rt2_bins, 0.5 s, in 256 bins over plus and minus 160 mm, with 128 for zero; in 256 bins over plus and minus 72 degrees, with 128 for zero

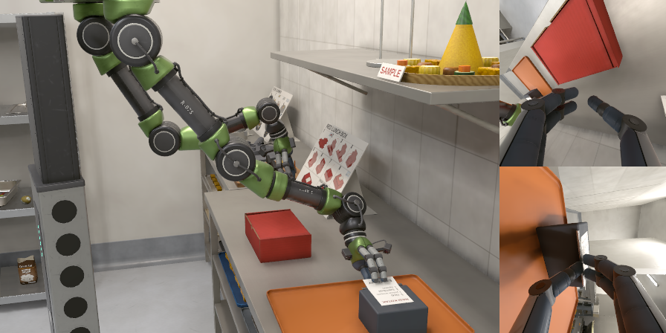R 528 -596 944, -26 -95 -18, -5 -17 98, 0, tips 0 -6 145, 12 7 147, -12 8 146. L 592 -63 1047, -8 -54 -84, 72 55 -42, 14, tips 0 16 145, 12 -15 146, -12 -15 147. Base. Camera -265 -1563 1571, 41 87 -27, 90 -44 -3

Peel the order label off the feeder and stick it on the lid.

0 126 123 159 128 128 128 255 128 128 128 128 128 128 128 128 128 128 128 128 128 128 128 226 128 128 128 128 128 128 128 128 128 128 128 128
